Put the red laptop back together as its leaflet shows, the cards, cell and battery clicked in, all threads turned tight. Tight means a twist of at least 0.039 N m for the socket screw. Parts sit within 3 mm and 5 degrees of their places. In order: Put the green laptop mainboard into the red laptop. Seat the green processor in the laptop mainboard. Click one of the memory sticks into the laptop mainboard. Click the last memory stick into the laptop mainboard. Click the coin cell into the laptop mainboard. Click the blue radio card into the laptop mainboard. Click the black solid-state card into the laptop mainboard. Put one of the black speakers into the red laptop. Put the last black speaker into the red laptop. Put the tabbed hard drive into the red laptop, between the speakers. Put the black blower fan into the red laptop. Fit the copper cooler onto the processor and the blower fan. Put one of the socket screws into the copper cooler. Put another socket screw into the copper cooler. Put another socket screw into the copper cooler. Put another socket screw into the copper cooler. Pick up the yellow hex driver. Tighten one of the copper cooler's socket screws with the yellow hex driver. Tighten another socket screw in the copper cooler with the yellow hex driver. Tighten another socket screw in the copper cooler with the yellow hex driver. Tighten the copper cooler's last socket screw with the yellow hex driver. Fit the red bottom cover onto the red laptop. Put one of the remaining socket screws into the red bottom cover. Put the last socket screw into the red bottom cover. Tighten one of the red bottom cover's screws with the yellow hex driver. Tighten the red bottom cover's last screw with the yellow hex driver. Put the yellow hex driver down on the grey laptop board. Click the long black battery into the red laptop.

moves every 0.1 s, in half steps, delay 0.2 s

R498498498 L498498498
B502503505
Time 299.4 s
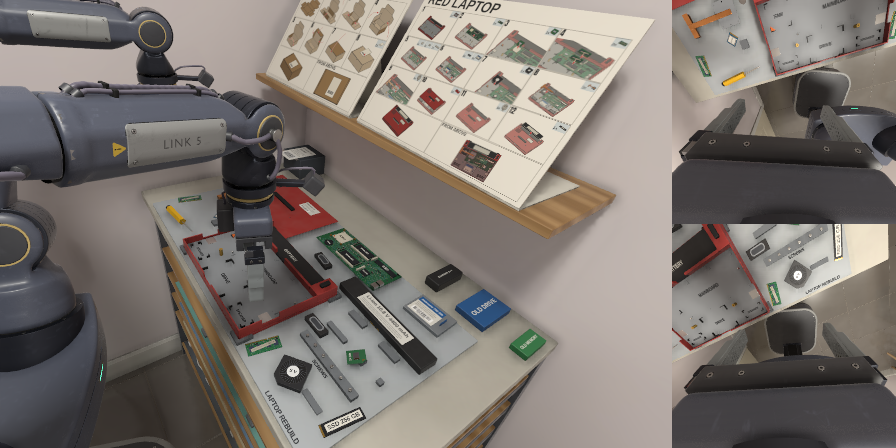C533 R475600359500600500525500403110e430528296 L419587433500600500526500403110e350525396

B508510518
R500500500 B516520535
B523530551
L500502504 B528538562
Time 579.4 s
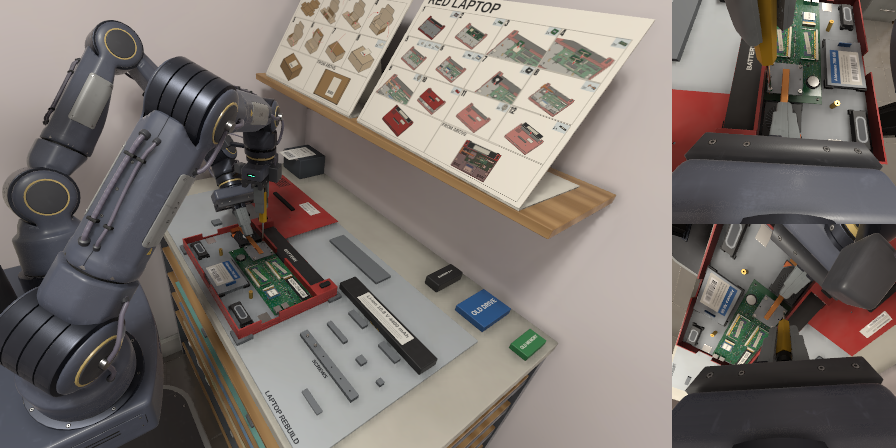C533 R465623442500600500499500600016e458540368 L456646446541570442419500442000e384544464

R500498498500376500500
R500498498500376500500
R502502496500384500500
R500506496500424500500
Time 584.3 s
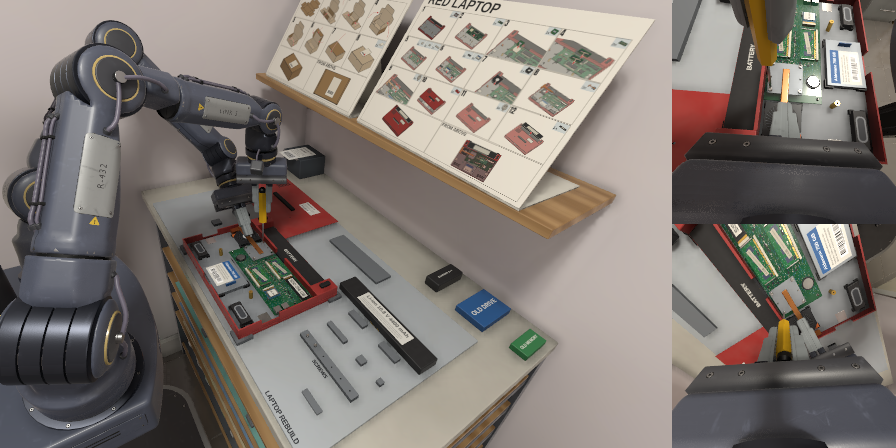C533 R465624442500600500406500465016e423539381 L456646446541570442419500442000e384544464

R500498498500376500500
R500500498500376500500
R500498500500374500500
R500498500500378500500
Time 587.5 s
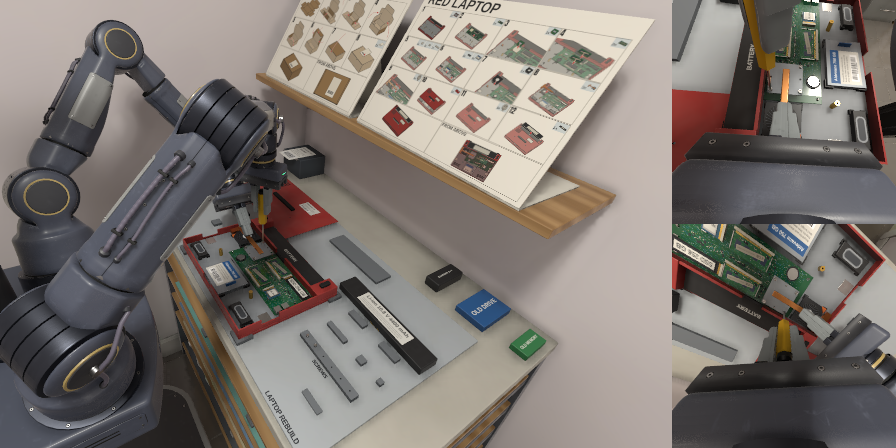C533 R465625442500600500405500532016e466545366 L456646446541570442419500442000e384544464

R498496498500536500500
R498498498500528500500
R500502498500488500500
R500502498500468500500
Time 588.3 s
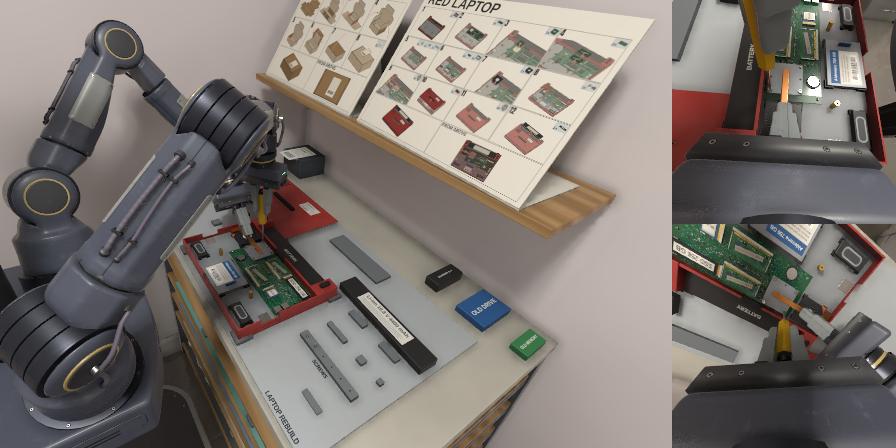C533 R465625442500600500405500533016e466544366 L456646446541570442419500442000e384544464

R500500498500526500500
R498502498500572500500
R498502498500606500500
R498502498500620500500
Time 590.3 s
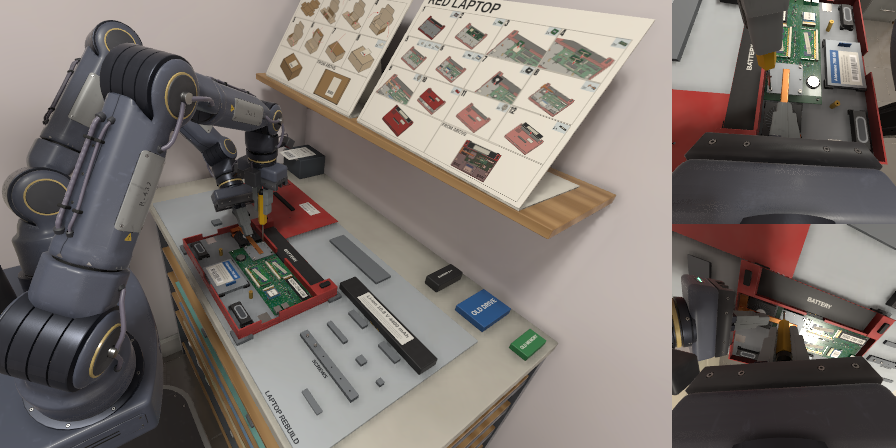C533 R466625442500600500574500432016e439537375 L456646446542570442419500442000e384544464

R500502496500620500500
R500502496500622500500
R500502496500620500500
R500502496500622500500
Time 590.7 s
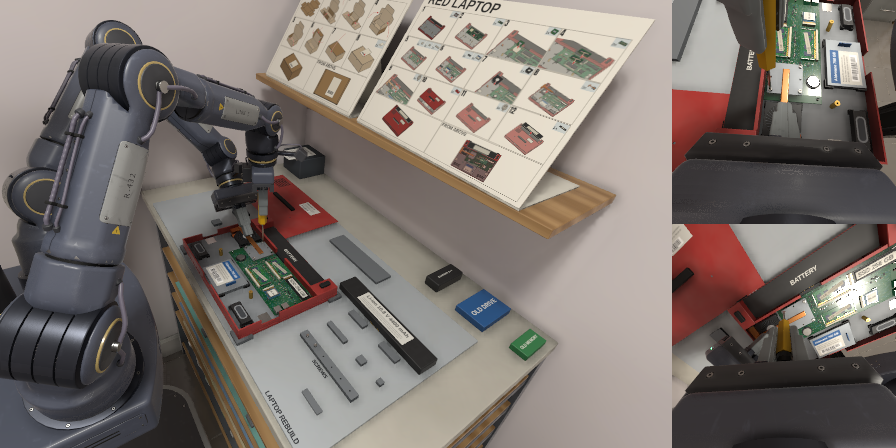C533 R466625442500600500497500400016e431537378 L456646446542570442419500442000e384544464

R498502496500622500500
R498502496500622500500e456516524
R498502496500620500500
R498502496500620500500
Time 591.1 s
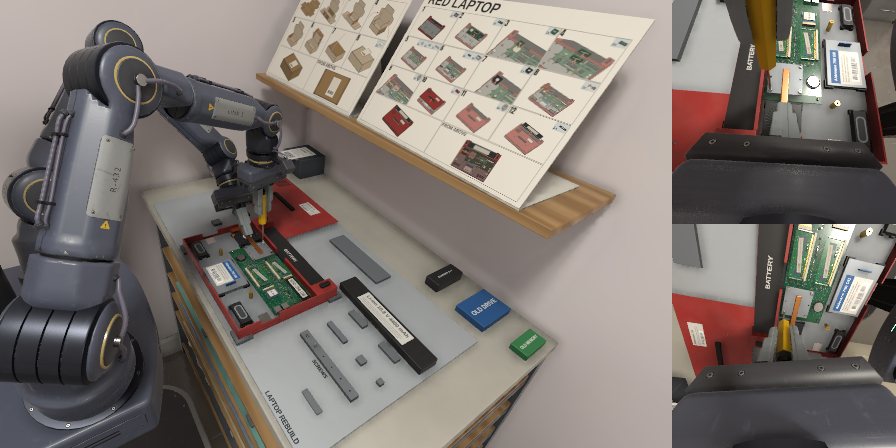C533 R466625442500600500422500438016e423539381 L456646446542570442419500442000e384544464

R498502496500622500500
R498502498498622500500
R498500498498594500500
R498500498500548500500
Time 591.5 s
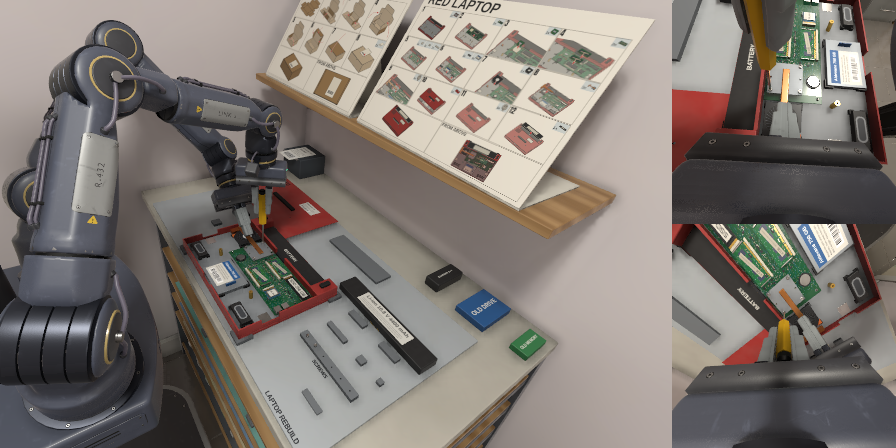C533 R465625442500600501402500519016e416543385 L456646446542570442419500442000e384544464

R500496496500502500500
R500494496500466500500
R500492496500434500500
R502494498500402500500
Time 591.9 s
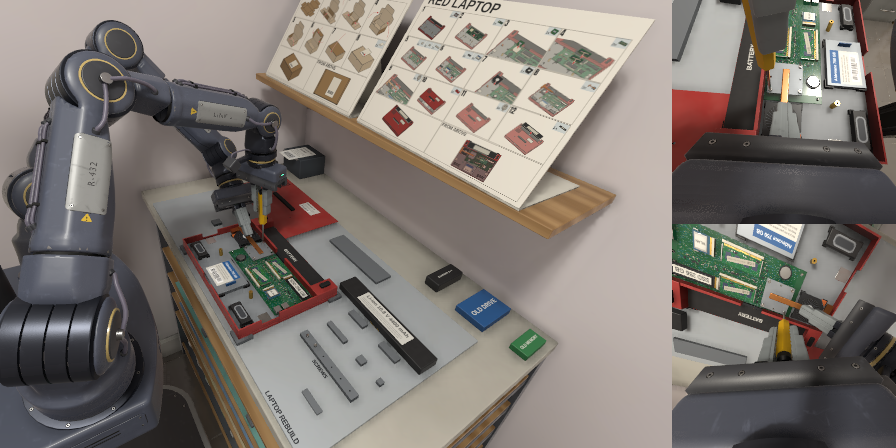C533 R465624442500600500410500544016e415543385 L456646446541570442419500442000e384544464

R502494498500384500500e531486483
R502496498500378500500
R500498498500376500500
R502498500500376500500
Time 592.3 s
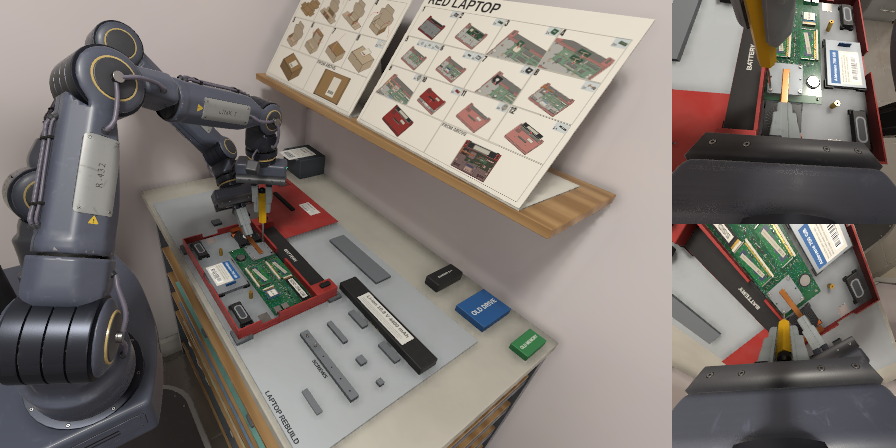C533 R465624442500600500403500474016e421540382 L456646446541570442419500442000e384544464

R500498500500376500500
R500498500500378500500
R500500498500376500500
R500498500500376500500
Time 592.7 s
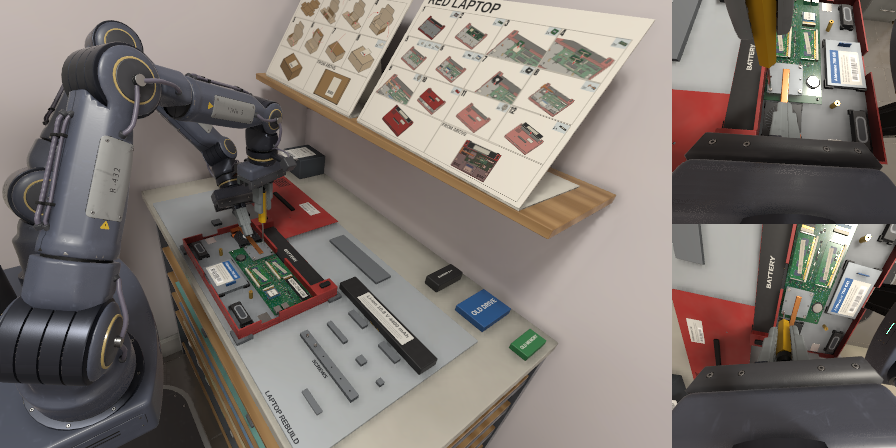C533 R466624442500600500460500409016e429537378 L456646446541570442419500442000e384544464

R500498500500376500500
R500498500500378500500e531498487
R498500498500376500500
R498500498500376500500
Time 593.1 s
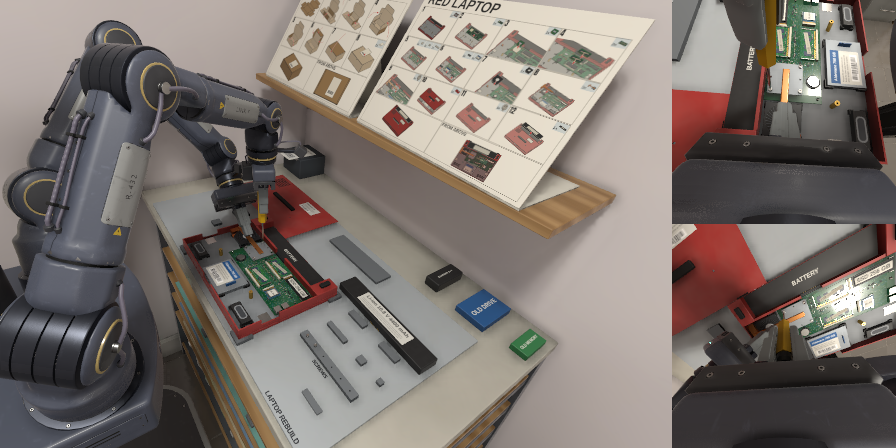C533 R466623442500600500546500411016e437536375 L456646446541570442419500442000e384544464

R498498498500376500500
R498498498500374500500
R498498498500378500500
R498498496500376500500
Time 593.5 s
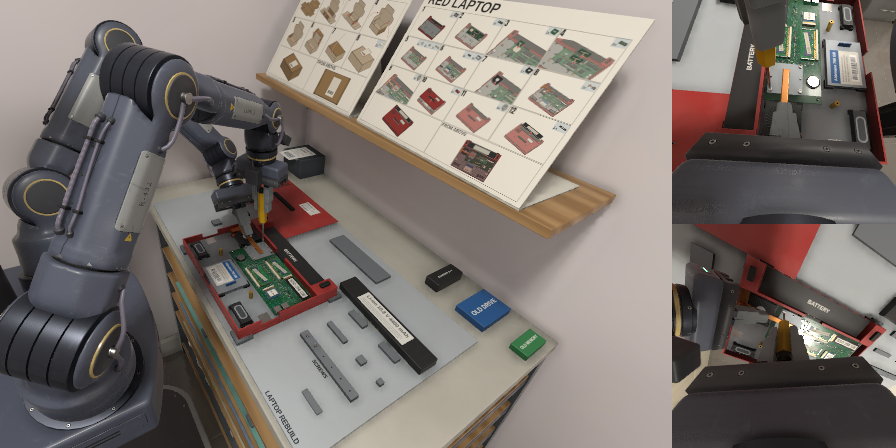C533 R465624443500600500598500480016e445537372 L456646446541570442419500442000e384544464

R498498496500376500500
R498498496500376500500
R498498496500376500500e526508494
R498498496500378498500
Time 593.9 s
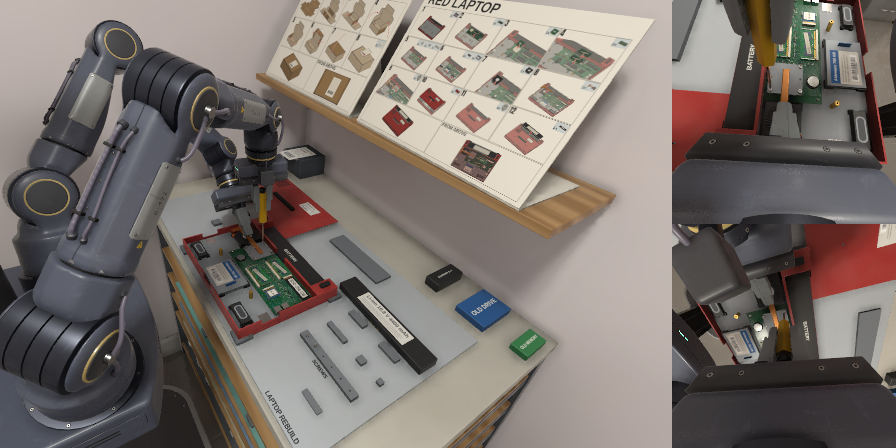C533 R465624442500600500576500564016e452538370 L456646446541570442419500442000e384544464

R500500496500376498500
R500500496500374500500
R500500496500374500500
R500498496500376500500
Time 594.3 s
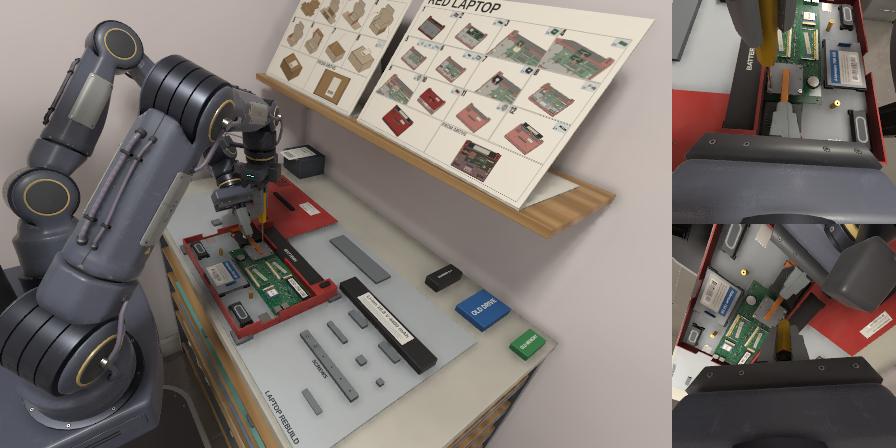C533 R465624442500600500498500600016e458540368 L456646446541570442419500442000e384544464

R500498498500376500500
R502500498500378500500
R502504498500404500500
R500508498500448500500
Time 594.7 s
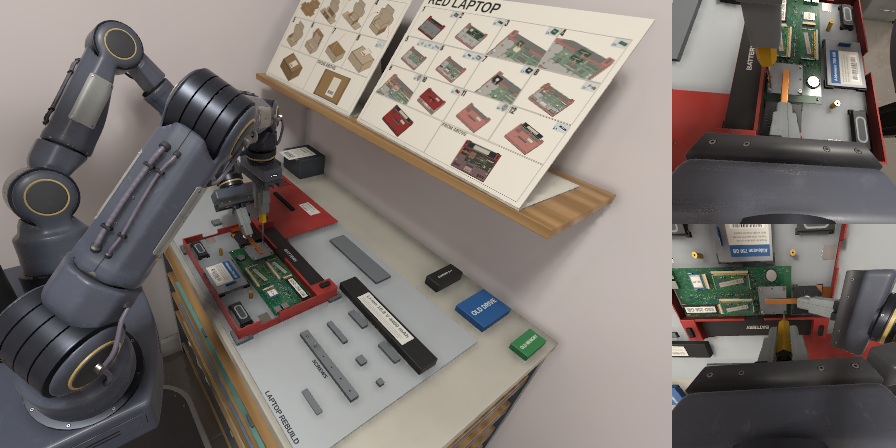C533 R465623442500600500421500562016e464543366 L456646446541570442419500442000e384544464

R498508498
hold
hold
R500502498500548500500
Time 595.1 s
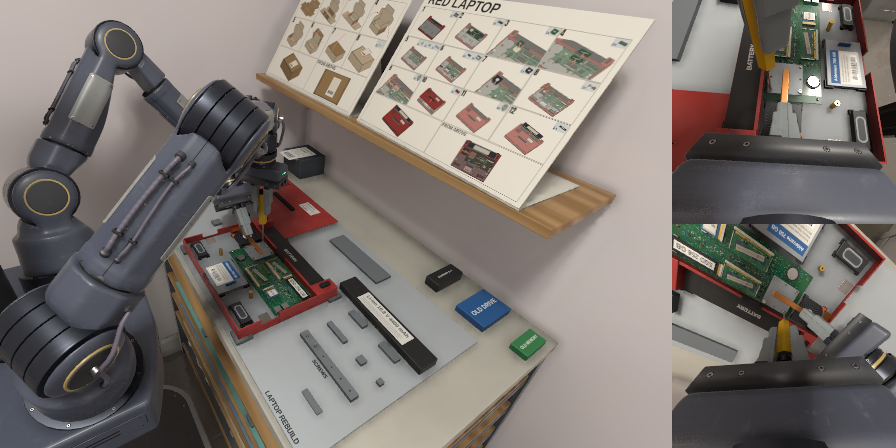C533 R465625442500600500405500532016e466545366 L456646446541570442419500442000e384544464

R498502498500596500500
R498502498500620500500
R498502498500624500500
R500502498500622500500
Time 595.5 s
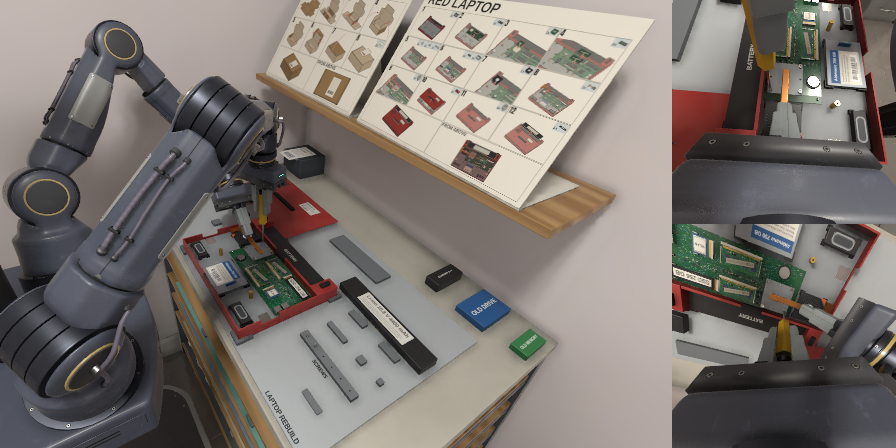C533 R465625442500600500427500568016e463543367 L456646446541570442419500442000e384544464

R500502500500622500500
R500502500500624500500e463486513
R500502500500622500500
R500502498500622500500
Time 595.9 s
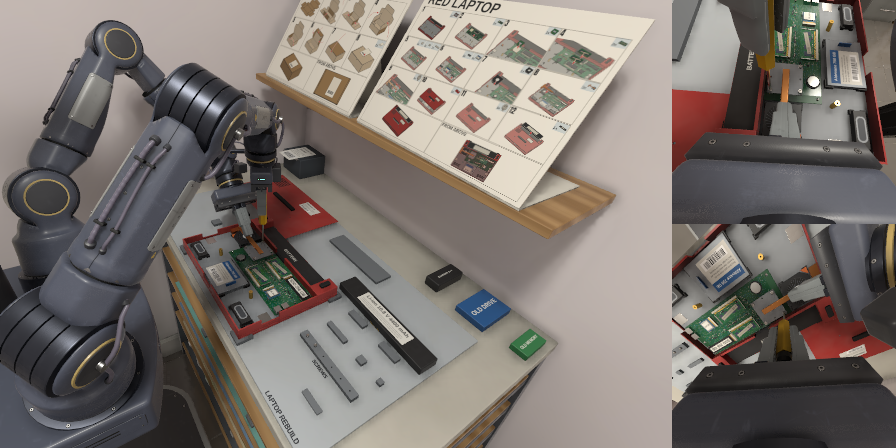C533 R465625442500600500504500600016e456540369 L456646446542570442419500442000e384544464

R500502498500624500500
R500502498500624500500
R502502498500624500500
R502502498500622500500
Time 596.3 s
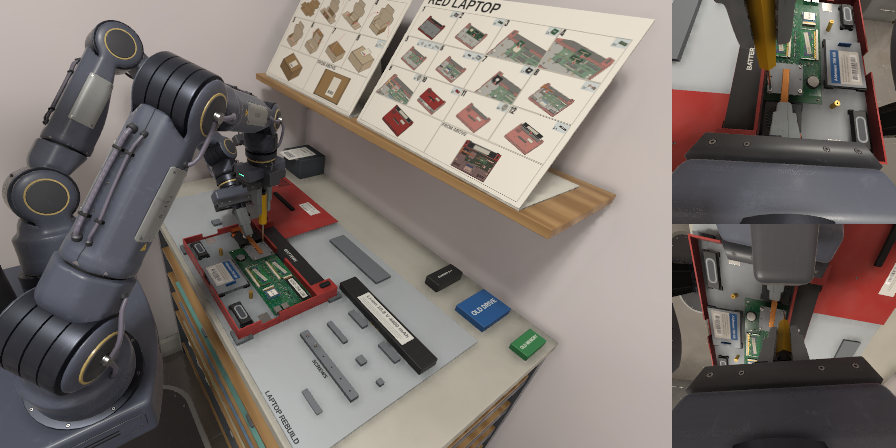C533 R465625442500600500579500562016e450538371 L456646446541570442419500442000e384544464

R502502498500622500500
R502502498500622500500
R502502498500622500500e459500517
R502502496500622500500
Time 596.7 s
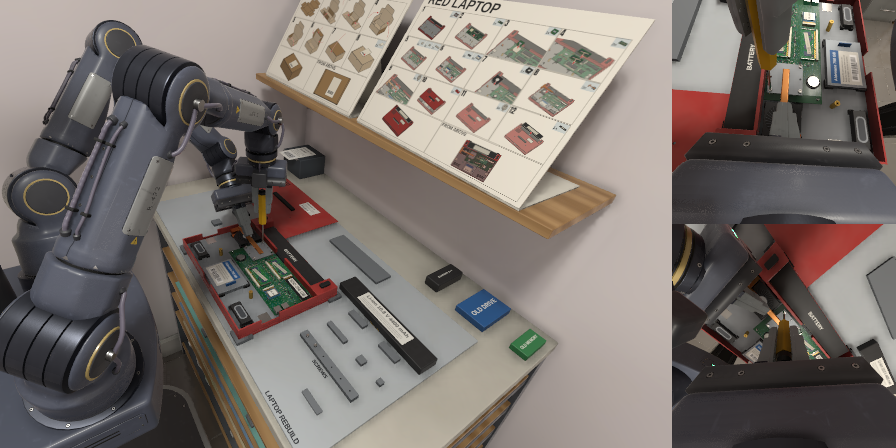C533 R465625443500600500598500480016e443537373 L456646446542570442419500442000e384544464

R500502496500622500500
R500502496500622500500
R500502496500620500500
R500502496500622500500
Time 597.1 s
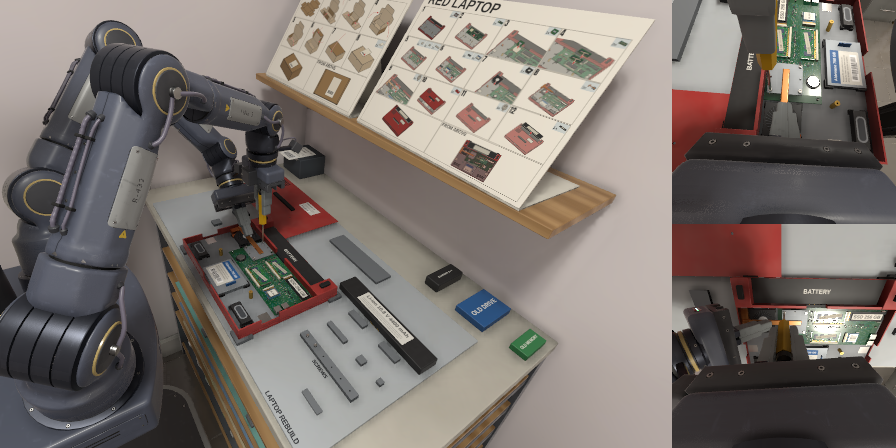C533 R466625442500600500549500413016e436537376 L456646446542570442419500442000e384544464

R500502496500624500500
R500502496500624500500
R498502496500624500500
R498502496500624500500e454516524
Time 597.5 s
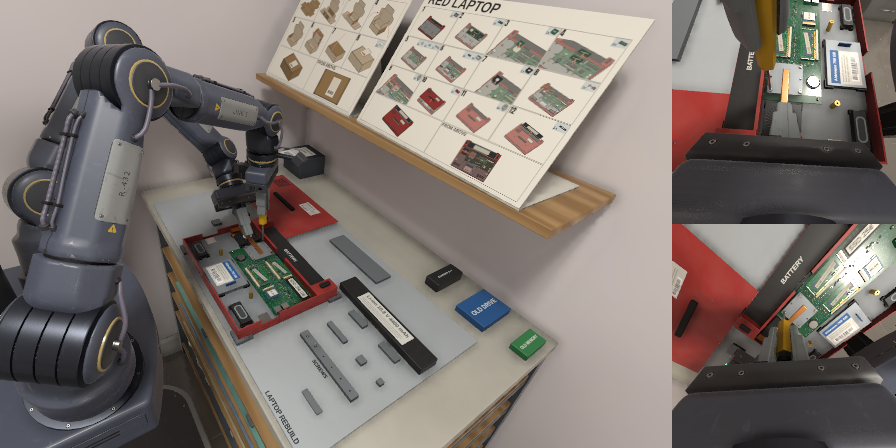C533 R466625442500600500466500406016e428538379 L456646446542570442419500442000e384544464

R498502496500624500500
R498502496500622500500
R498502496500620500500
R498502496500622500500
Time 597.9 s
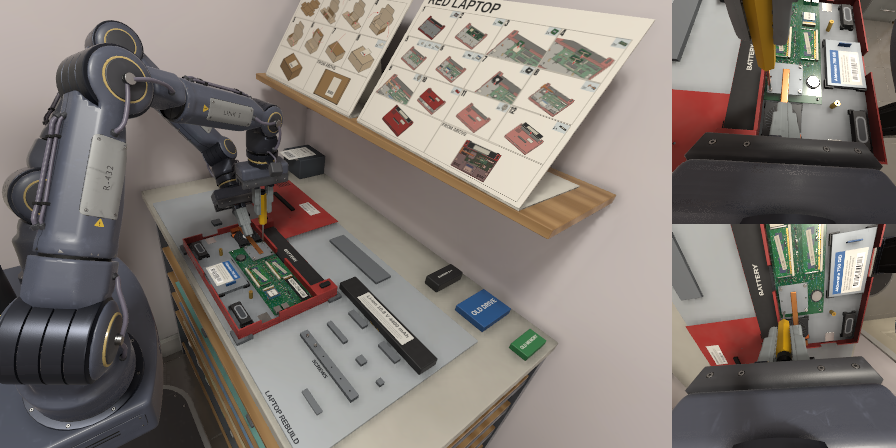C533 R466625442500600500406500465016e420541383 L456646446542570442419500442000e384544464

R498502498500614500500
R498500498498576500500
R500498498498526500500
R500496496500482500500
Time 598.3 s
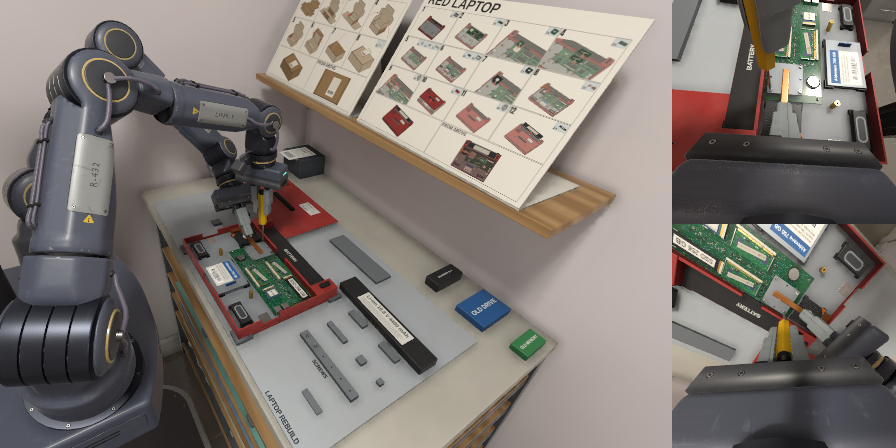C533 R465625442500600500410500544016e414544386 L456646446542570442419500442000e384544464

R500492496500452500500
R500492496500420500500
R502494498500396500500
R502496498500384500500e531484483
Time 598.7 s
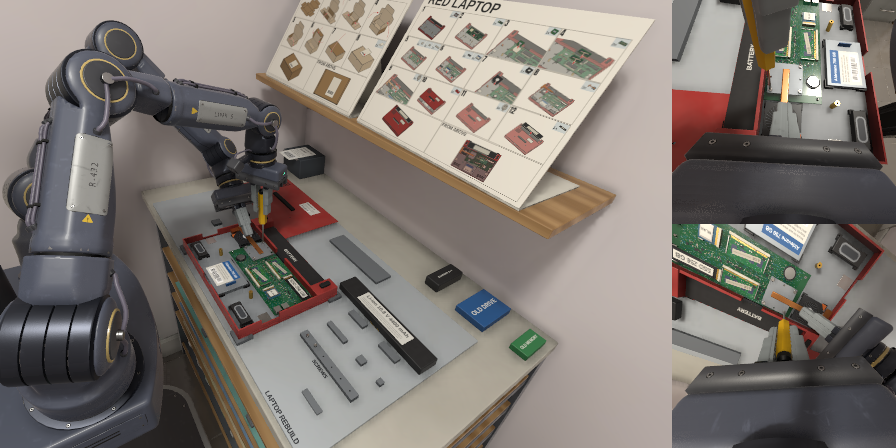C533 R465624442500600500404500526016e417542384 L456646446541570442419500442000e384544464

R502496498500382500500
R500498500500380500500
R502498500500378500500
R502498500500380500500
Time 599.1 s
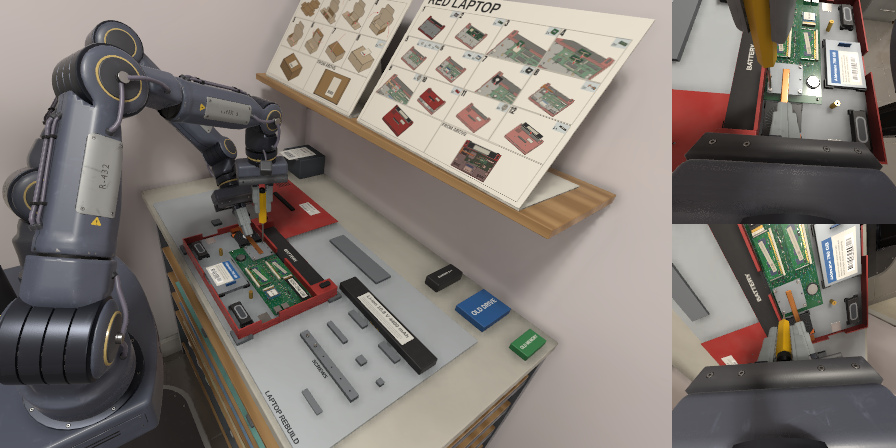C533 R466624442500600500416500446016e424539381 L456646446541570442419500442000e384544464

R500498498500380500500
R498498498500380500500
R498498500500380500500
R500498500500378500500e533498489
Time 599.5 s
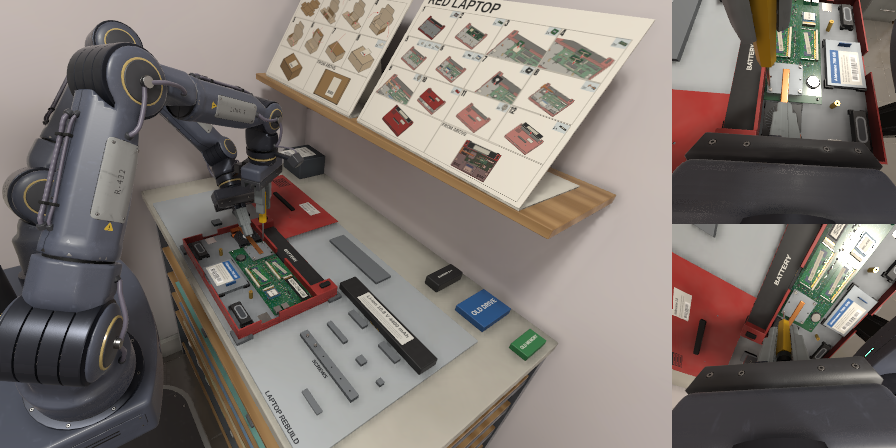C533 R466624442500600500486500401016e432537377 L456646446541570442419500442000e384544464

R500498500500380500500
R498500498500378500500
R498500498500380500500
R498498498500378500500
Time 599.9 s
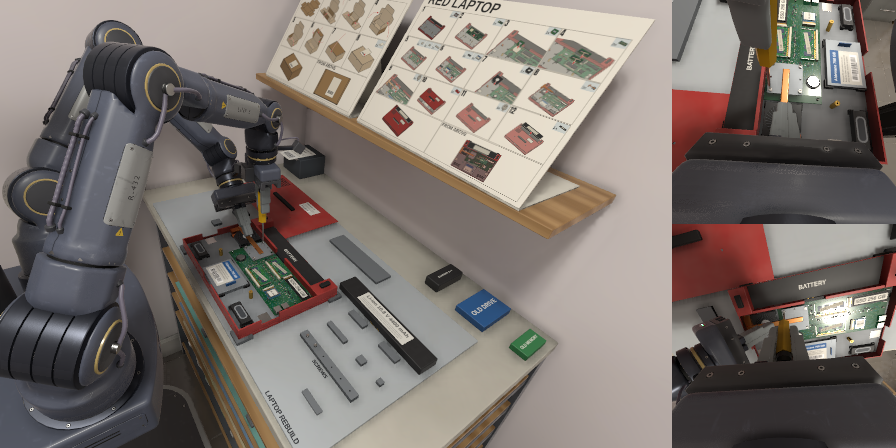C533 R466624443500600500567500426016e439536374 L456646446541570442419500442000e384544464

R498498498500380500500
R498498498500378500500
R498498496500382500500
R498498496500380500500e525506492
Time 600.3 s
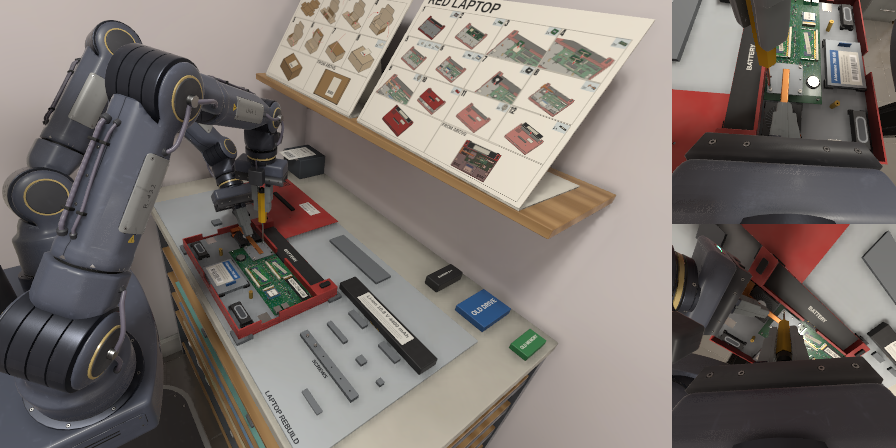C533 R465624443500600500600500503016e446537371 L456646446541570442419500442000e384544464

R498500496500378498500
R498500498500378498500
R500498496500380500500
R500498496500380500500
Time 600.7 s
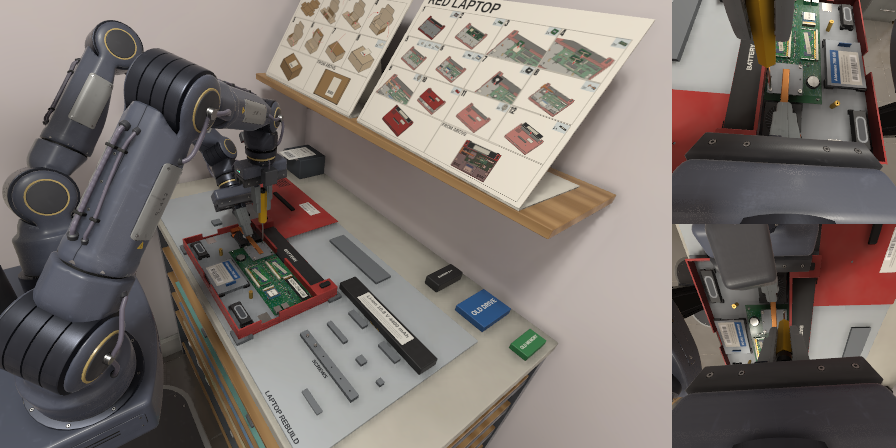C533 R465624442500600500562500579016e452538369 L456646446541570442419500442000e384544464

R500500496500386500500
R498506498500428500500
R500510498500470500500
hold
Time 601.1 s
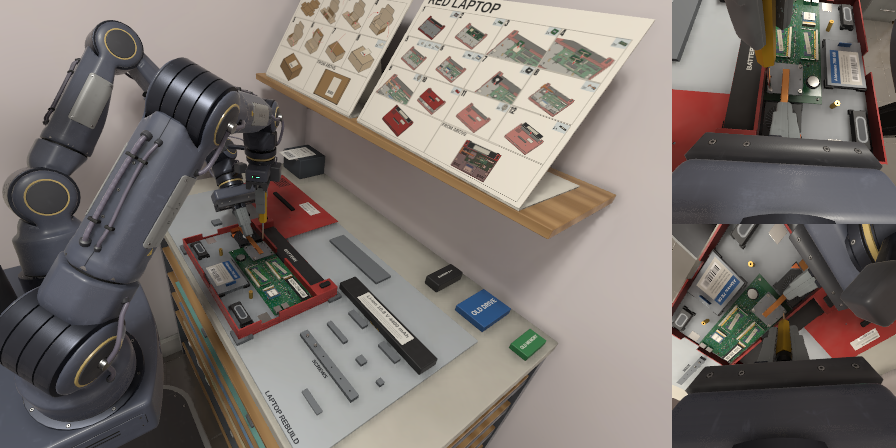C533 R465624442500600500486500599016e458540368 L456646446541570442419500442000e384544464

hold
R500502498500550500500
R500502498500600500500
R500502500500624500500
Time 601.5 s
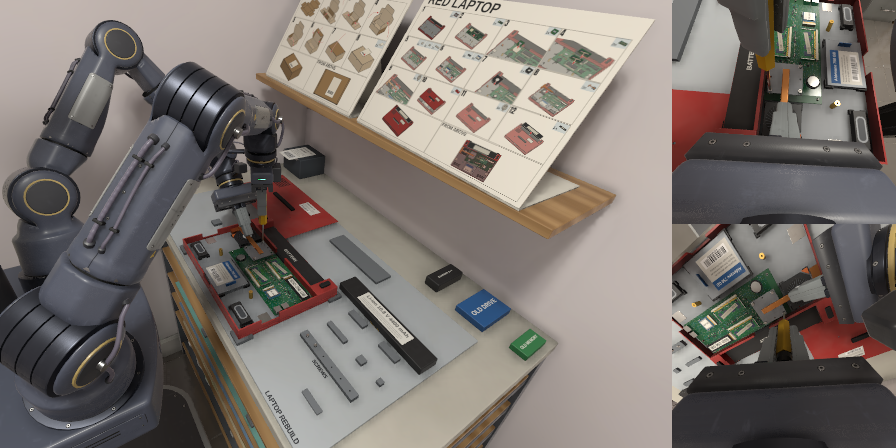C533 R465625442500600500483500598016e458540368 L456646446541570442419500442000e384544464

R500502500500626500500
R500502500500628500500
R500502498500628500500
R500502498500628500500e459492515
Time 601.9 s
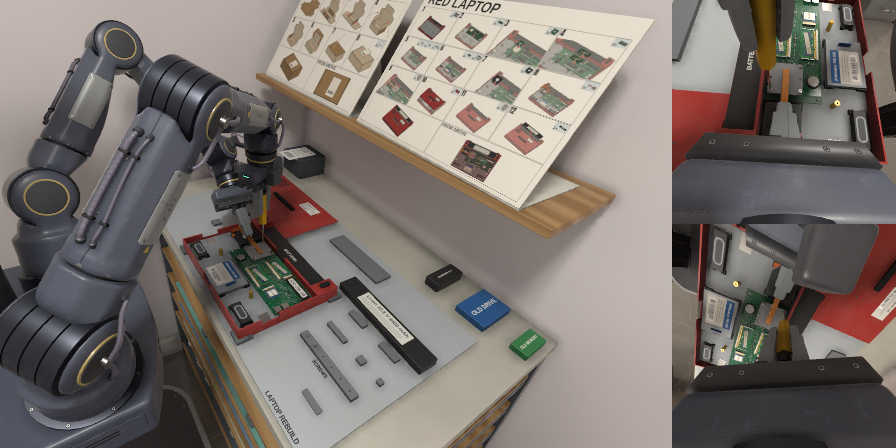C533 R465625442500600500563500578016e451538370 L456646446542570442419500442000e384544464

R502502498500626500500
R500502498500626500500
R502502498500626500500
R500502496500628500500
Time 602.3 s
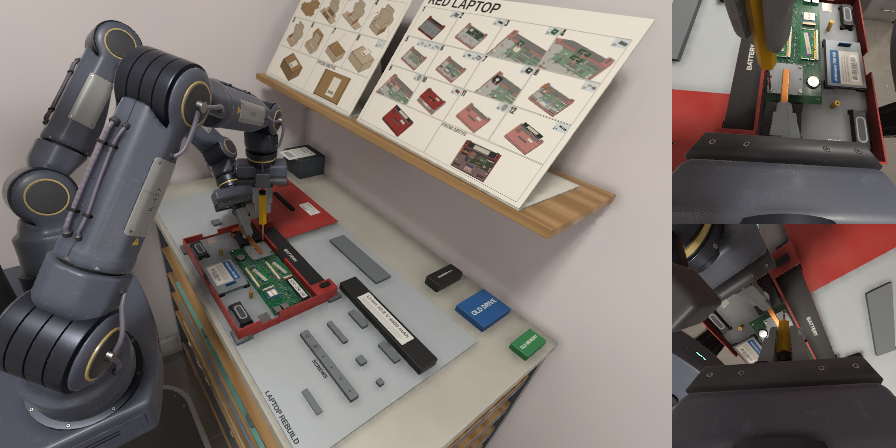C533 R465625443500600500600500500016e444537373 L456646446542570442419500442000e384544464

R502502496500626500500
R500502496500626500500
R500502496500626500500
R500502496500626500500e455506520
